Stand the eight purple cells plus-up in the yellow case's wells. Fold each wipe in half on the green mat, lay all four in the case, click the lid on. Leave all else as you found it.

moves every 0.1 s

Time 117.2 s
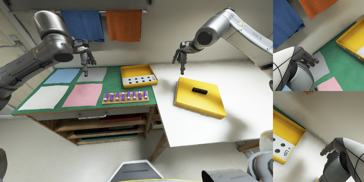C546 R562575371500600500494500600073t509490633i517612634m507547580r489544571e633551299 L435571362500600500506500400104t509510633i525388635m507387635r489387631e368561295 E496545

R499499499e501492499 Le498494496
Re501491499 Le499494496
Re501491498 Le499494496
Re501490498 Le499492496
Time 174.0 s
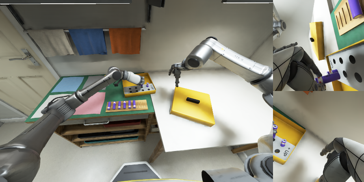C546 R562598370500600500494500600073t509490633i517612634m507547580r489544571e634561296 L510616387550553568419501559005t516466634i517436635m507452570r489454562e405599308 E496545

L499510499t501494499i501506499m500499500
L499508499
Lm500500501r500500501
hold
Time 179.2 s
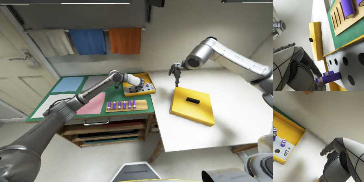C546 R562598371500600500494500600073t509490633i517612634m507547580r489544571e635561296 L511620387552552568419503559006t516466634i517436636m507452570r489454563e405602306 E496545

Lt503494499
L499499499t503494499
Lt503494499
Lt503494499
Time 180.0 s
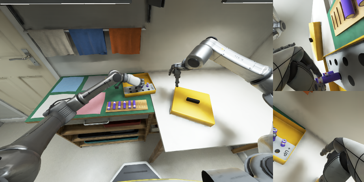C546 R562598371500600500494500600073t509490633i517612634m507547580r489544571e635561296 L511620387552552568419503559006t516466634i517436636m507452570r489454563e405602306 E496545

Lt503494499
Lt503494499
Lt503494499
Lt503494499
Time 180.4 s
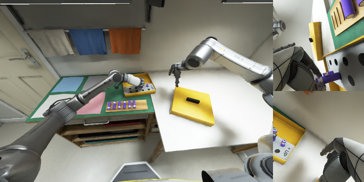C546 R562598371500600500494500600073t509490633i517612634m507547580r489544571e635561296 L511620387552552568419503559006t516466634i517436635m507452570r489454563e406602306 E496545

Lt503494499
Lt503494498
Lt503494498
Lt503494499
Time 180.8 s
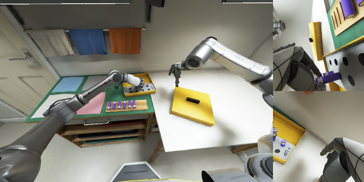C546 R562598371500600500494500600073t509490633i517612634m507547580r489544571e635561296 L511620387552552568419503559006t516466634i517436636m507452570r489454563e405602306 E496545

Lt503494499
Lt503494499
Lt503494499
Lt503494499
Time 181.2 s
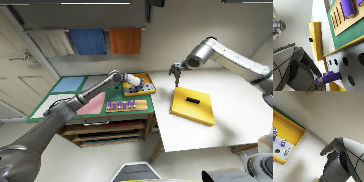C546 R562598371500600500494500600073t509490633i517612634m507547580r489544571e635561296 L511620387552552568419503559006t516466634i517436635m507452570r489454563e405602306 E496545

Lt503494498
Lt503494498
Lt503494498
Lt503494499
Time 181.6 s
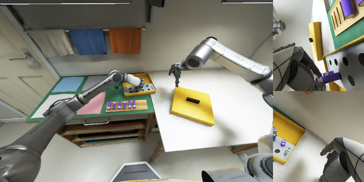C546 R562598371500600500494500600073t509490633i517612634m507547580r489544571e635561296 L511620387552552568419503559006t516466634i517436635m507452570r489454563e405602306 E496545

Lt503494499
Lt503494499
Lt503494499
Lt503494499
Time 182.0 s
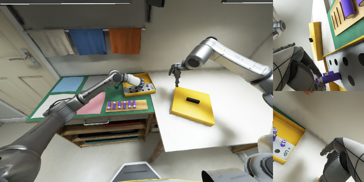C546 R562598371500600500494500600073t509490633i517612634m507547580r489544571e635561296 L511620387552552568419503559006t516466634i517436635m507452570r489454563e405602306 E496545

Lt503494499
Lt503494499
Lt503494498
Lt503494498
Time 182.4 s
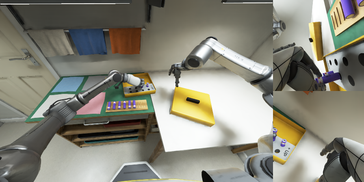C546 R562598371500600500494500600073t509490633i517612634m507547580r489544571e635561296 L511620387552552568419503559006t516466634i517436635m507452570r489454563e405602306 E496545

Lt503494498
Lt503494499
Lt503494499
Lt503494499
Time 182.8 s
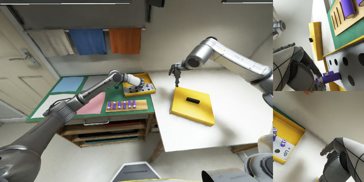C546 R562598371500600500494500600073t509490633i517612634m507547580r489544571e635561296 L511620387552552568419503559006t516466634i517436635m507452570r489454563e405602306 E496545

Lt503494499
Lt503494499
Lt503494499
Lt503494499
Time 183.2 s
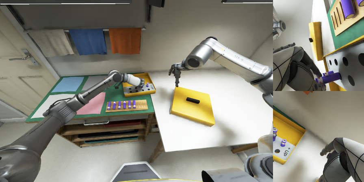C546 R562598371500600500494500600073t509490633i517612634m507547580r489544571e635561296 L511620387552552568419503559006t516466634i517436635m507452570r489454563e405602306 E496545

Lt503494498
Lt503494498
Lt503494498
Lt503494499
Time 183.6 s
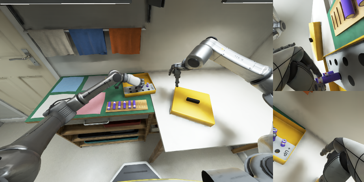C546 R562598371500600500494500600073t509490633i517612634m507547580r489544571e635561296 L511620387552552568419503559006t516466634i517436635m507452570r489454563e405602306 E496545

Lt503494499
Lt503494499
Lt503494499
Lt503494499
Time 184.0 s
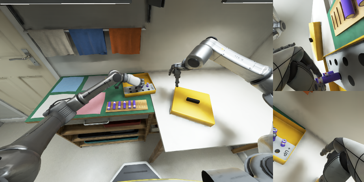C546 R562598371500600500494500600073t509490633i517612634m507547580r489544571e635561296 L511620387552552568419503559006t516466634i517436635m507452570r489454563e405602306 E496545

Lt503494499
Lt503494499
Lt503494498
Lt503494498
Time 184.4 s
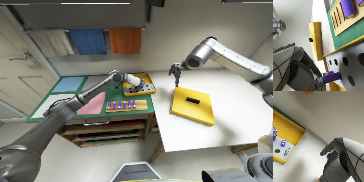C546 R562598371500600500494500600073t509490633i517612634m507547580r489544571e635561296 L511620387552552568419503559006t516466634i517436635m507452570r489454563e405602306 E496545

Lt503494499
Lt503494499
Lt503494499
Lt503494499
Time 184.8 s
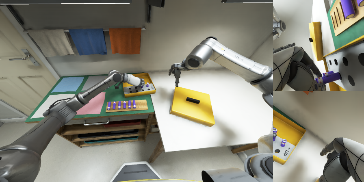C546 R562598371500600500494500600073t509490633i517612634m507547580r489544571e635561296 L511620387552552568419503559006t516466634i517436635m507452570r489454563e405602306 E496545

Lt503494499
Lt503494498
Lt503494498
Lt503494498
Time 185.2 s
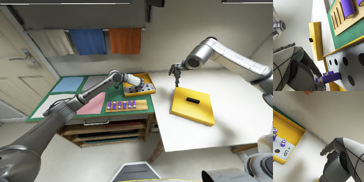C546 R562598371500600500494500600073t509490633i517612634m507547580r489544571e635561296 L511620387552552568419503559006t516466634i517436635m507452570r489454563e405602306 E496545

Lt503494499
Lt503494499
Lt503494499
Lt503494499
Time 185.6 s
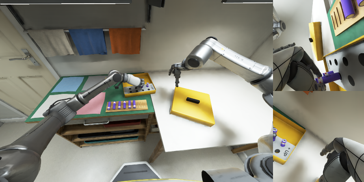C546 R562598371500600500494500600073t509490633i517612634m507547580r489544571e635561296 L511620387552552568419503559006t516466634i517436635m507452570r489454563e405602306 E496545

Lt503494499
Lt503494499
Lt503494499
Lt503494498
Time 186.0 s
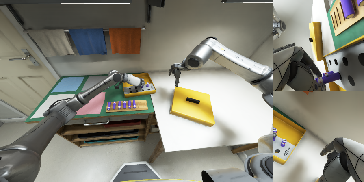C546 R562598371500600500494500600073t509490633i517612634m507547580r489544571e635561296 L511620387552552568419503559006t516466634i517436635m507452570r489454563e405602306 E496545

L499499499t503494498
L498500500501500501500t503494498
Lt503494499
Lt503494499
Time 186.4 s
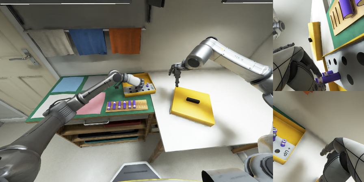C546 R562598371500600500494500600073t509490633i517612634m507547580r489544571e635561296 L510620387551552568419502559006t516466634i517436635m507452570r489454563e405602306 E496545

Lt503494499
Lt503494499
Lt503494499
Lt503494499
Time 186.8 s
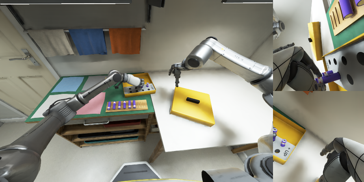C546 R562598371500600500494500600073t509490633i517612634m507547580r489544571e635561296 L510620387551552568419502559006t516466634i517436635m507452570r489454563e405602306 E496545

Lt503494499
Lt503494498
Lt503494498
Lt503494499
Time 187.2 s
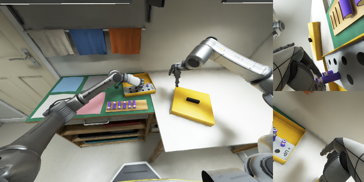C546 R562598371500600500494500600073t509490633i517612634m507547580r489544571e635561296 L510620387551552568419502559006t516466634i517436635m507452570r489454563e405602306 E496545

Lt503494499
Lt503494499
Lt503494499
Lt503494499
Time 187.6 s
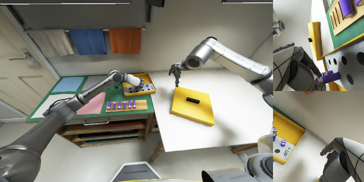C546 R562598371500600500494500600073t509490633i517612634m507547580r489544571e635561296 L510620387551552568419502559006t516466634i517436635m507452570r489454563e405602306 E496545

Lt503494498
Lt503494498
Lt503494498
Lt503494499
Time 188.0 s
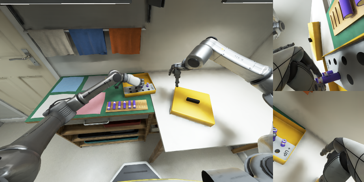C546 R562598371500600500494500600073t509490633i517612634m507547580r489544571e635561296 L510620387551552568419502559006t516466634i517436635m507452570r489454563e405602306 E496545

Lt503494499
Lt503494499
Lt503494499
Lt503494499
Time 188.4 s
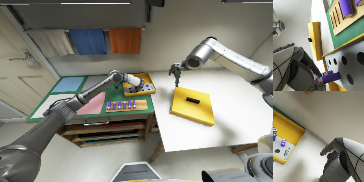C546 R562598371500600500494500600073t509490633i517612634m507547580r489544571e635561296 L510620387551552568419502559006t516466634i517436635m507452570r489454563e405602306 E496545

Lt503494499
Lt503494499
Lt503494498
Lt503494498
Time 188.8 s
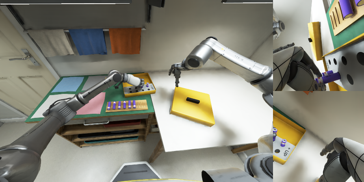C546 R562598371500600500494500600073t509490633i517612634m507547580r489544571e635561296 L510620387551552568419502559006t516466634i517436635m507452570r489454563e405602306 E496545

Lt503494498
Lt503494499
Lt503494499
Lt503494499
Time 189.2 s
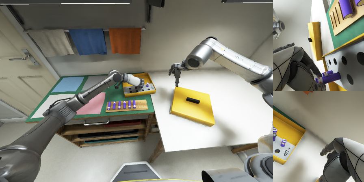C546 R562598371500600500494500600073t509490633i517612634m507547580r489544571e635561296 L510620387551552568419502559006t516466634i517436635m507452570r489454563e405602306 E496545

Lt503494499
Lt503494499
Lt503494499
Lt503494499
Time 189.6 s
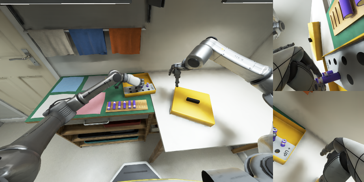C546 R562598371500600500494500600073t509490633i517612634m507547580r489544571e635561296 L510620387551552568419502559006t516466634i517436635m507452570r489454563e405602306 E496545

Lt503494498
Lt503494498
Lt503494499
Lt503494499
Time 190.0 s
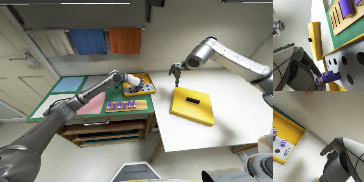C546 R562598371500600500494500600073t509490633i517612634m507547580r489544571e635561296 L510620387551552568419502559006t516466634i517436635m507452570r489454563e405602306 E496545

Lt503494499
Lt503494499
Lt503494499
Lt503494498
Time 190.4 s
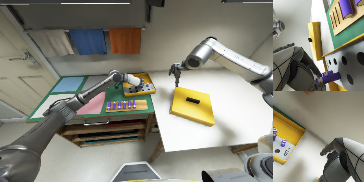C546 R562598371500600500494500600073t509490633i517612634m507547580r489544571e635561296 L510620387551552568419502559006t516466634i517436635m507452570r489454563e405602306 E496545

Lt503494498
Lt503494498
Lt503494499
Lt503494499
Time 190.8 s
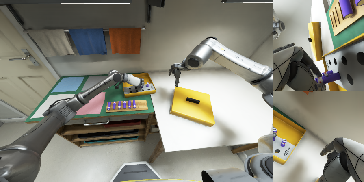C546 R562598371500600500494500600073t509490633i517612634m507547580r489544571e635561296 L510620387551552568419502559006t516466634i517436635m507452570r489454563e405602306 E496545

Lt503494499
Lt503494499
L499500498t503494499
L499502498t503494499
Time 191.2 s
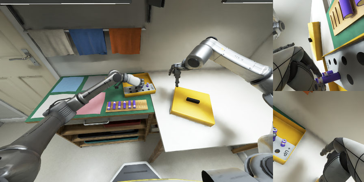C546 R562598371500600500494500600073t509490633i517612634m507547580r489544571e635561296 L510620387551552568419502559006t516466634i517436635m507452570r489454563e405602306 E496545

L499503499t503494499
L499504499t503494498
L500505499t503494498
L500507499t503494498
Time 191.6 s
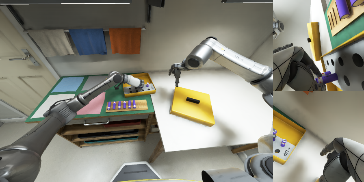C546 R562598371500600500494500600073t509490633i517612634m507547580r489544571e635561296 L510623387551552568419502559006t516466634i517436635m507452570r489454563e406603306 E496545

L499507499t503494499
L499507498t503494499
L499506498t503494499
L499504499t503494499
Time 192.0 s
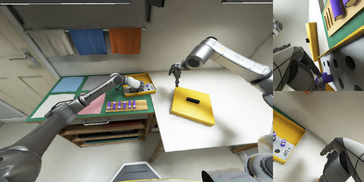C546 R562598371500600500494500600073t509490633i517612634m507547580r489544571e635561296 L510626387551552568419502559006t516466634i517436635m507452570r489454563e406604305 E496545

Lt503494499
Lt503494499
Lt503494499
Lt503494498
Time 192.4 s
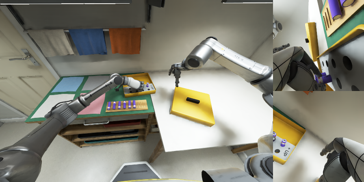C546 R562598371500600500494500600073t509490633i517612634m507547580r489544571e635561296 L510626387551552568419502559006t516466634i517436635m507452570r489454563e406605305 E496545

Lt503494498
Lt503494499
Lt503494499
Lt503494499
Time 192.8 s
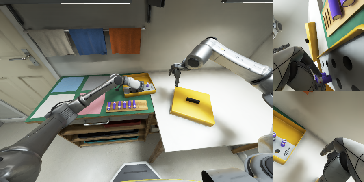C546 R562598371500600500494500600073t509490633i517612634m507547580r489544571e635561296 L510626387551552568419502559006t516466634i517436635m507452570r489454563e406605305 E496545

Lt503494499
Lt503494499
Lt503494498
Lt503494498
